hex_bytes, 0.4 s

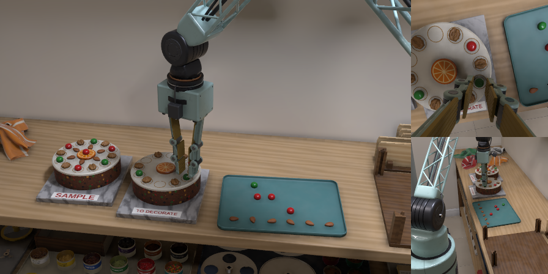R -52 769 1239, -1 100 0, 88 1 -47, 25. Camera 883, 0 48 88, 100 0 0

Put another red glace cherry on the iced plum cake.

991A9A6DC7F27F9966D38
